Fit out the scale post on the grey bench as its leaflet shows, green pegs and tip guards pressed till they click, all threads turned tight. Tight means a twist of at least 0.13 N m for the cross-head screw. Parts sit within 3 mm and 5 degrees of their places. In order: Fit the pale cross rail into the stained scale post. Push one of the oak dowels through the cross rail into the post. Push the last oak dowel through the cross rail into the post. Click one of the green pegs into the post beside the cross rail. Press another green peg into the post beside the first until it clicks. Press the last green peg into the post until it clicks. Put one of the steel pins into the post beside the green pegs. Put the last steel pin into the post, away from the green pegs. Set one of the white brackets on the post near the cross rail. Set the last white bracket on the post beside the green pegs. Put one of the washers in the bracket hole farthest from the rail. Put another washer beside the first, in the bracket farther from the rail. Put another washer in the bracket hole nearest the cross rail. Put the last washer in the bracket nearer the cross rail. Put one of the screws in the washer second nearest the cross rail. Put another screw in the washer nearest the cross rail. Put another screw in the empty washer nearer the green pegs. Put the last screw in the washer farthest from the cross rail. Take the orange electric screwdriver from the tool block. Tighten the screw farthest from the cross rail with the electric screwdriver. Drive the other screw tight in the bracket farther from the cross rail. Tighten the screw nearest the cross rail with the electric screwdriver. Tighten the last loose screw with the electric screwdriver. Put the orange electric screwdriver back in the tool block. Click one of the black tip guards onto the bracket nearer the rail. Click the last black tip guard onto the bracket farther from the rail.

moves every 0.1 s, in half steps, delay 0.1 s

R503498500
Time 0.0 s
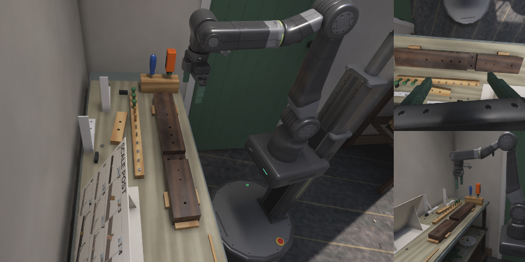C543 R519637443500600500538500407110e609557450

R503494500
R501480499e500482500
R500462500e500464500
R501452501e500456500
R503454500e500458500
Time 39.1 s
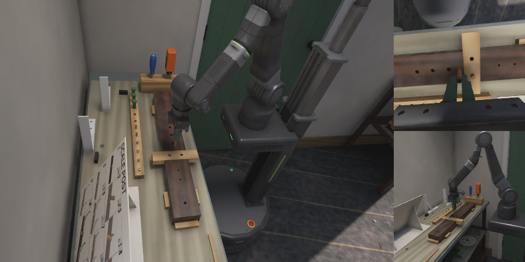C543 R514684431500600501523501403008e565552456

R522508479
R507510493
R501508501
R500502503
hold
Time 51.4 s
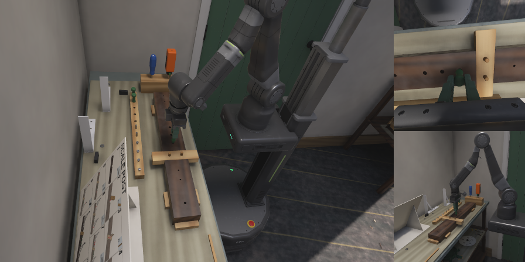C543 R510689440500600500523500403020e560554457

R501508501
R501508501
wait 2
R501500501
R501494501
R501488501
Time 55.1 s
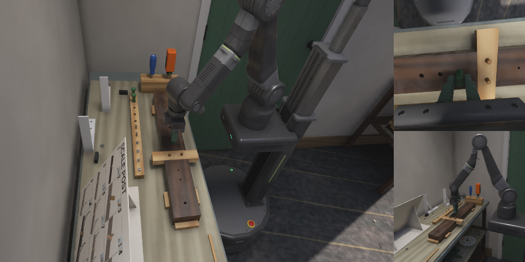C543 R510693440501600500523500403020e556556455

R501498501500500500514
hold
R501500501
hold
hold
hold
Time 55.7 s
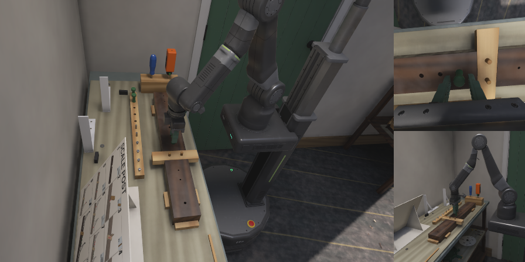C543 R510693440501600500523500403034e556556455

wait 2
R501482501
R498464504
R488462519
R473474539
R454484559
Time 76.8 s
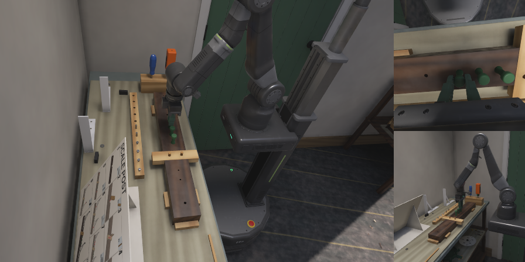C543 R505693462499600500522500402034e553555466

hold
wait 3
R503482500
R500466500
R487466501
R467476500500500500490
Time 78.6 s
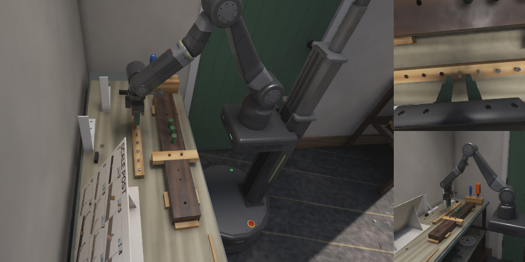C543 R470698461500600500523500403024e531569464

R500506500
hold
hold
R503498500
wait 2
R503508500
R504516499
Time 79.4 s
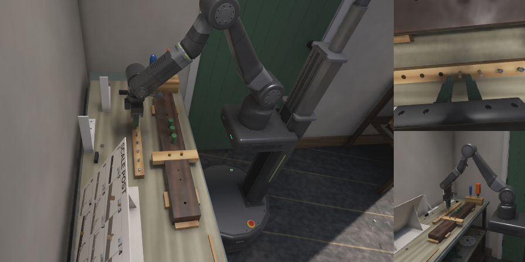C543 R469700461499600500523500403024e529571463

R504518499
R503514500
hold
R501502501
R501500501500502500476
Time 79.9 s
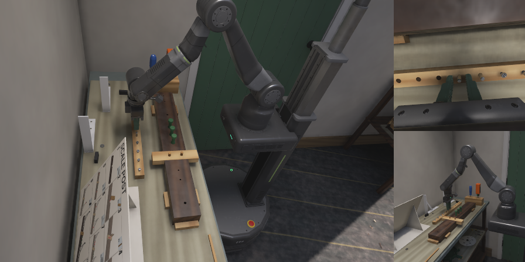C543 R470704460500600500523500403024e528572463

hold
hold
hold
hold
hold
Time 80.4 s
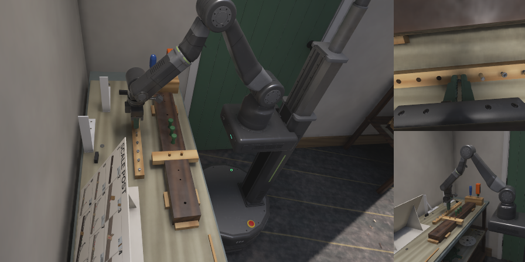C543 R470704460500600500522500402006e528573463

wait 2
R503484500
R504468502
R514458509
R530456521
R550462536
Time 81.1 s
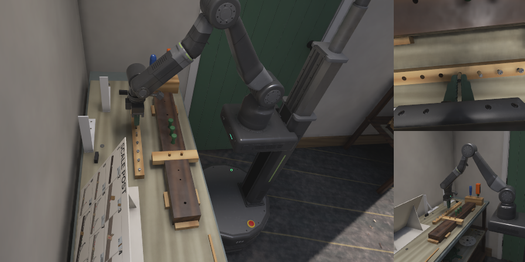C543 R471697462499600500522500402006e533567465

R565472546
R573482552
R578488553
R578490551
R572492548
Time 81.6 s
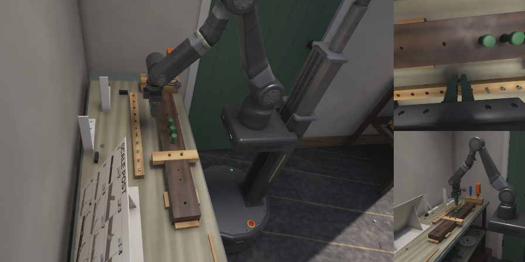C543 R487692473499600500522500402006e543559472

R558496539
R542502527
R524508513
R508510503
hold
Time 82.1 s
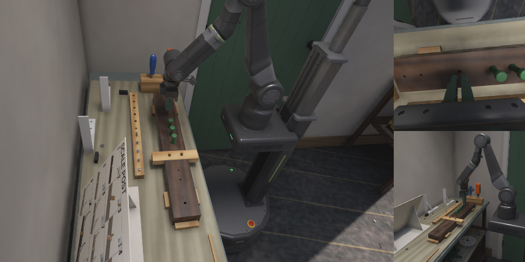C543 R501692482500600500522500402006e549555476

R500502500
hold
hold
R503502500
R503506500
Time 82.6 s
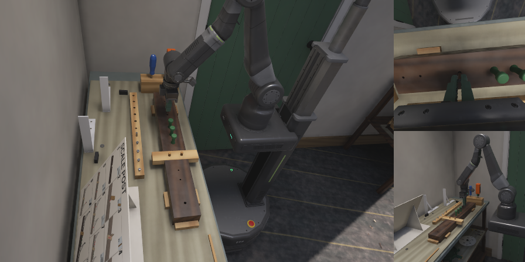C543 R501693482500600500522500402006e549555476

R503508500
R501508499
R501510499
R501510501
hold
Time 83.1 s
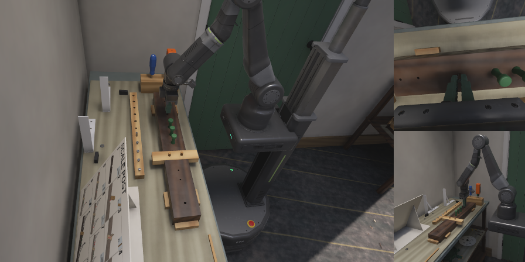C543 R501696482500600500522500402006e546557475

hold
hold
R503508500
R503514500
R503516500
R503510500
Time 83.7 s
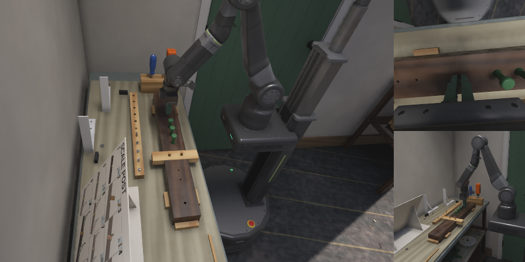C543 R501698482500600500522500402006e544558475

R503506500
hold
hold
R501500501499500499517
hold
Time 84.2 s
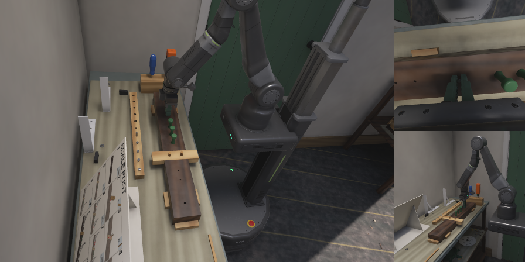C543 R501699482500600500522500402006e543558475

hold
hold
hold
R501498499
hold
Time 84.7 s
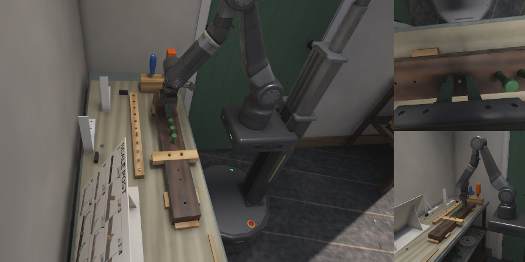C543 R501699482500600500522500402023e543558475

hold
hold
R501486501
R500474497
R489470485
R473474471
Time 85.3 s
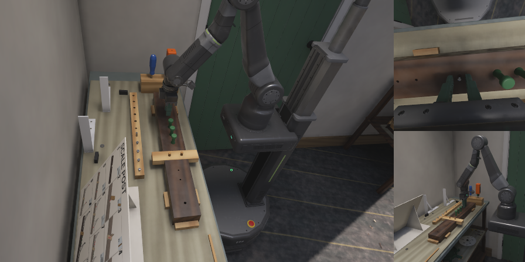C543 R500696481500600500522500402023e546556475

R453484450
R440494433
R435502424
R433508423
R435512424
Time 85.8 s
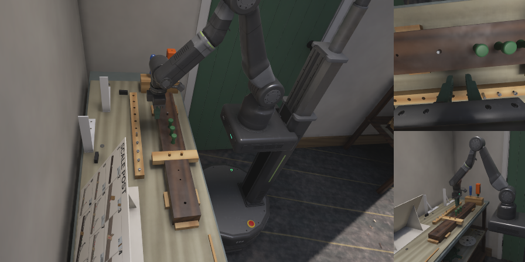C543 R486693465500600500522500402023e540562466

R437514427
R451518442
R467522459
R484518480
R495514494
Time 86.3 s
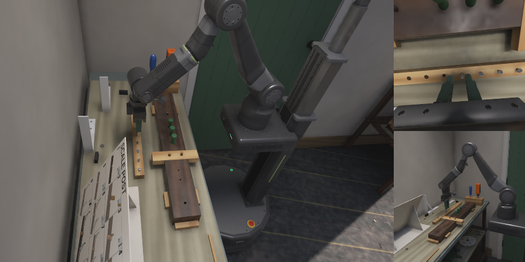C543 R473698450501600500522500402023e533569459

hold
hold
hold
R504508502
R506516500500498500500
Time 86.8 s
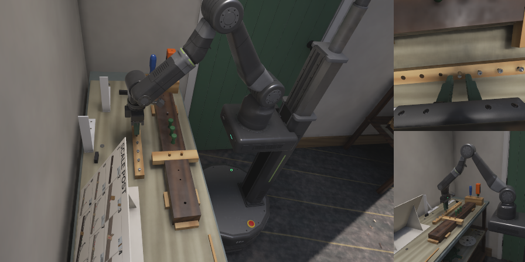C543 R472700449500600500522500402023e532571458

R504518499
R503514500
R501508501
hold
hold
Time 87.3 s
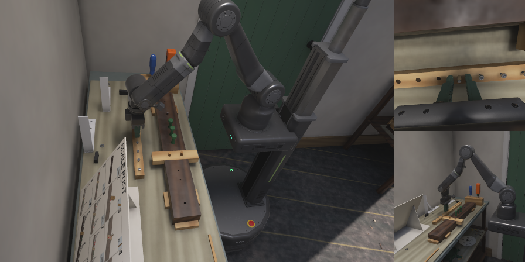C543 R472704449500600500523500403023e530573457

R501498501500500500476
hold
hold
hold
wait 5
R500484500
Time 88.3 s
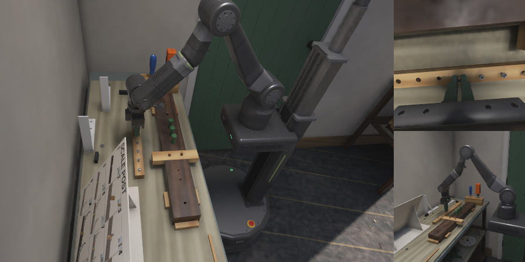C543 R472704449500600500523500403006e530573457

R503470497
R516460482
R531460463
R544464439
R556472423
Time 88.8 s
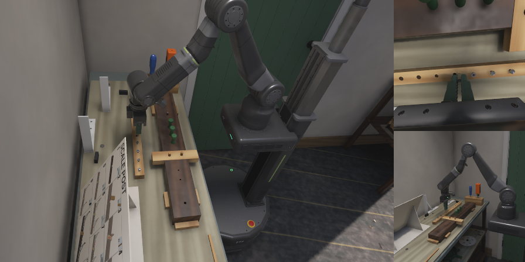C543 R476696444500600500523500403006e538567455

R562480414
R564486413500500500500
R564490413
R564492413
R564494413
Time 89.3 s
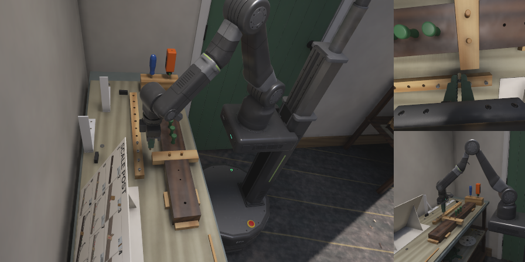C543 R493692420500600501523501403006e550564444

R564496413
R564498413
R564498413
R564498413
R564498413
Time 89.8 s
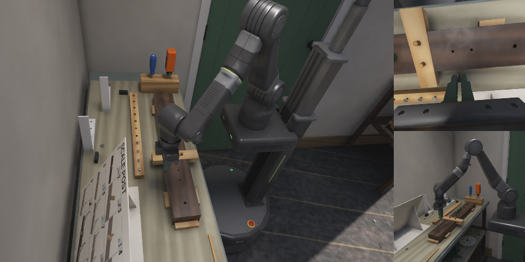C543 R509691396500600501523501403006e560565434

R565498414
R561498418
R550498434
R537502454
R519506477
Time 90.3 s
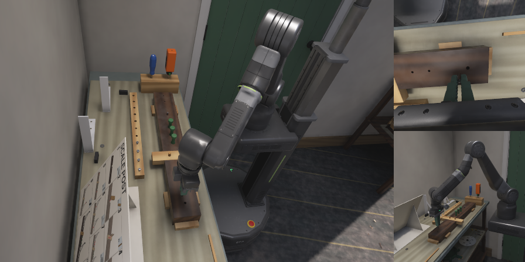C543 R525691375500600501523501403006e568568424

R507510493
hold
R500502503
hold
hold
R500502503
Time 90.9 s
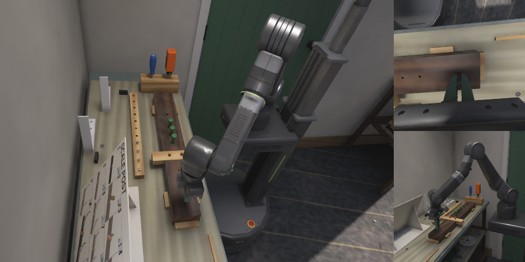C543 R526693373500600500523500403006e568569423

R500504503
R500506503
R501506501
R501508501
R501510501
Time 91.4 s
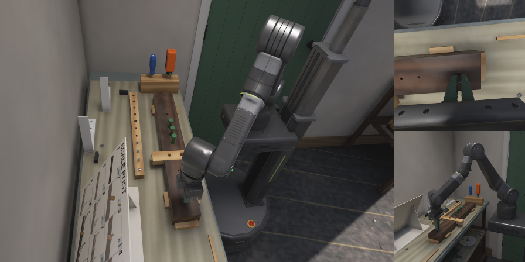C543 R526695373500600500523500403006e568569422

hold
hold
hold
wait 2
R501506501
R501514501
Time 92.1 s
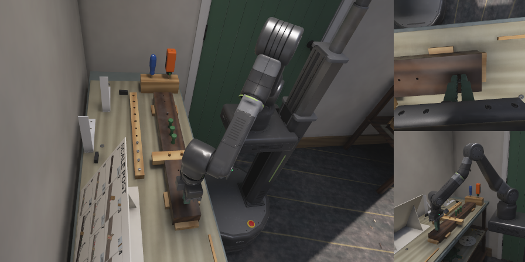C543 R526696373500600500523500403006e567570422

R501516501
R501510501
R501504501
hold
hold
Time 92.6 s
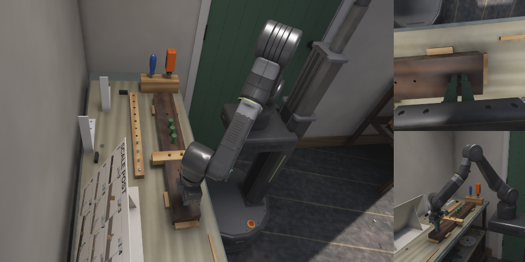C543 R526699373500600501523501403006e567572420

R501500501500500500517
hold
hold
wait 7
R501496504
hold
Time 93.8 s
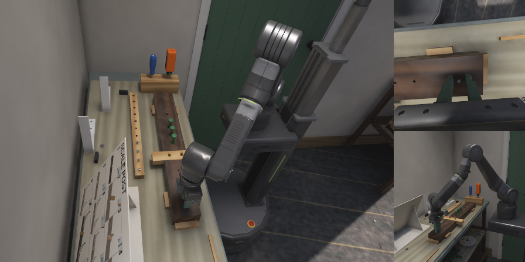C543 R526699373500600500523500403023e567572420

hold
hold
R500488503
R500474506
R488458519499500501500
R473450536
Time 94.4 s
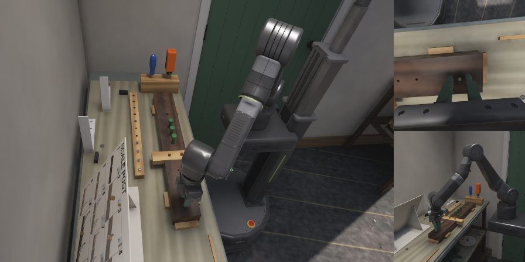C543 R526696373500600500523500403023e567570422

R453450555500500503500
R438456566500500503500
R430460571498500504500
R427466571498500504504
R421468568
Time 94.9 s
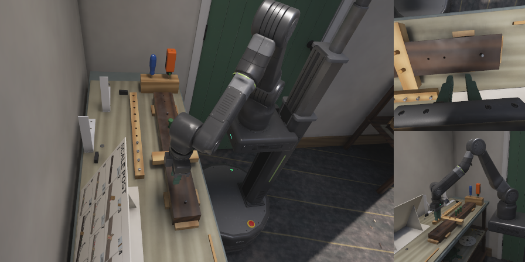C543 R512684388498600499523500403023e564563434

R417470564500500503500
R416470562501500504500
R415472558500500506500
R412472555
R409472552500500503500
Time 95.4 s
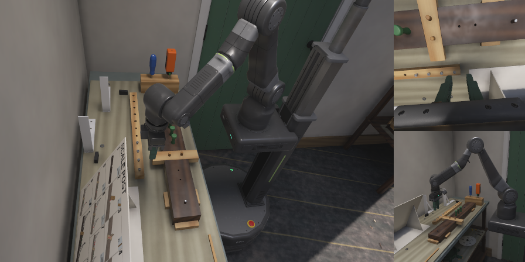C543 R490677404495600499523500403027e555561444

R408472548500500503500
R408474545500500506500
R407472541
R404470538498502504500
R403472534
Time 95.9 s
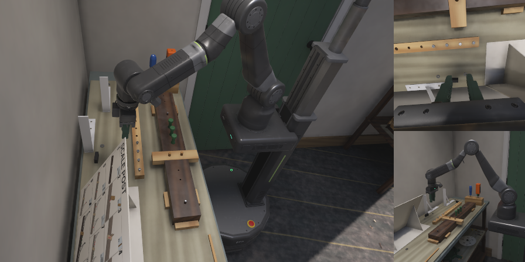C543 R462669417492600498523500403027e541567450

R401472532500500503500
R401472529500500506500
R406474525500500506500
R423480517
R444488511500500503500
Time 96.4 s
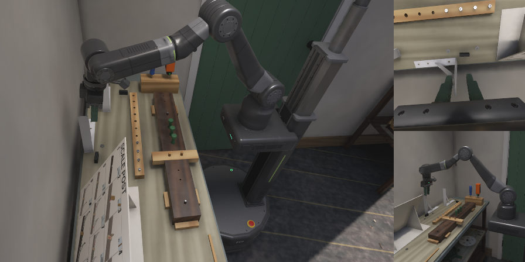C543 R438662424489599498523500403027e529576451

R472500505
R491506503
R501506501
hold
hold
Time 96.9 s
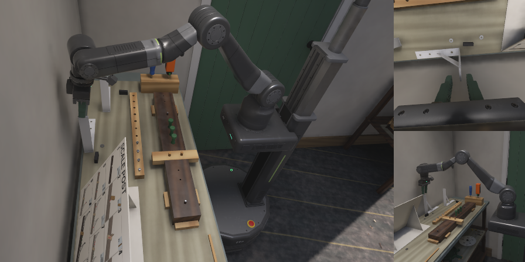C543 R430662426488599498523500403027e524581451

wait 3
R503500500
hold
R503498500
hold
hold
R501512501
R503528500
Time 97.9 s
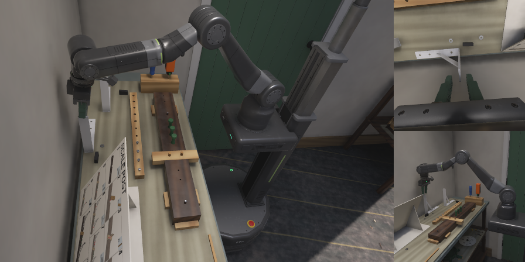C543 R430662425488599498523500403027e524581451

R503540500
R503538500
R501532501
R501522501
R503510503
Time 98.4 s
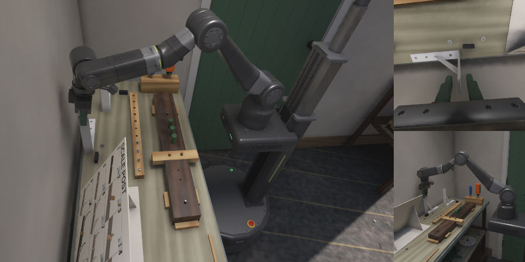C543 R430672425488599498523500403027e522584450

R503502503
hold
R501498501500500500472
hold
hold
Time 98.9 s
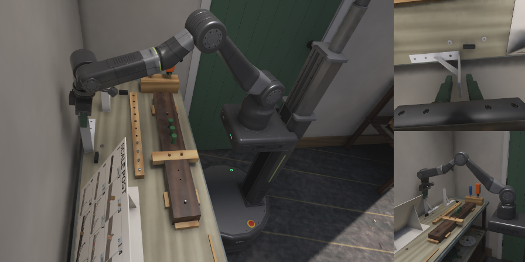C543 R430673425488599498523500403017e522584450

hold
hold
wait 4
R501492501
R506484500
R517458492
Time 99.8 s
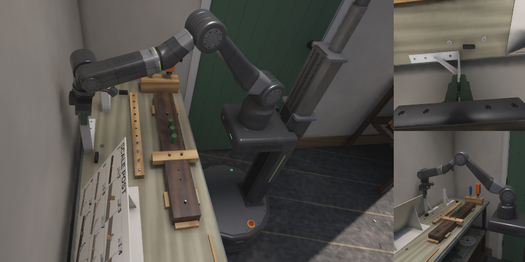C543 R430673425489599497523500403004e522584450

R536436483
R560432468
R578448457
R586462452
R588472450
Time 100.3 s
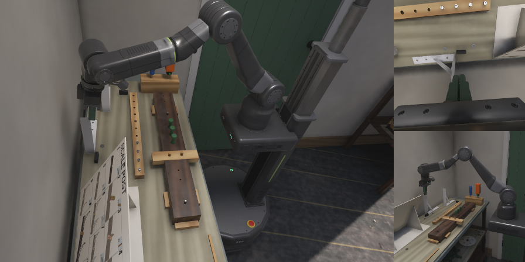C543 R444659417488599498523500403000e536571449

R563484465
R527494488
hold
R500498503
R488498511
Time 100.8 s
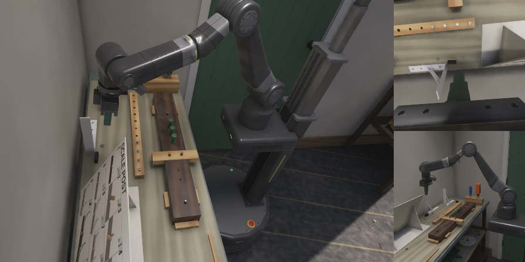C543 R454657411488599498522500403000e541567448

R464502526502500496500
R435506542502500490528
R416506551502502487500
R419510548502502487500
R437520538502500490500
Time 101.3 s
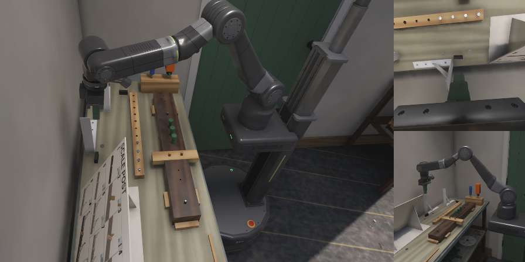C543 R442658419494600499522500402000e530576449

R461526523502500493500
R484520509
R498510504
hold
hold
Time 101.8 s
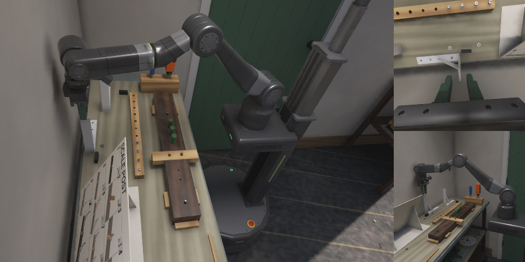C543 R432663424500600500522500402028e520587449

hold
R500514500
R501528499
R501538499
R503536500
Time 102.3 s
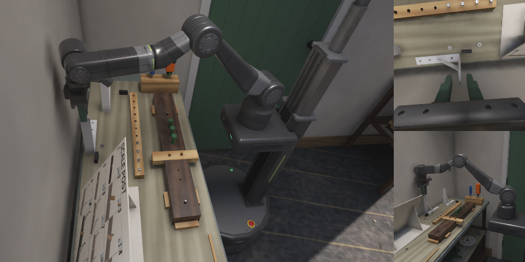C543 R432666424500600500522500402028e519588448

R503532503
R503522503
R501512501
hold
hold
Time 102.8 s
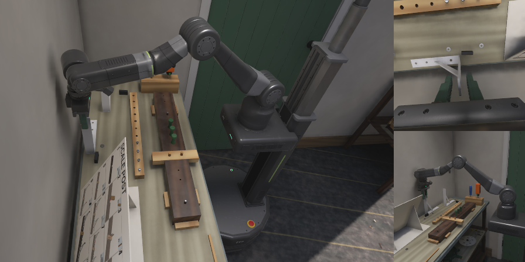C543 R432674424500600500522500402028e518590448

R503496503500500500472
hold
R501498501
hold
hold
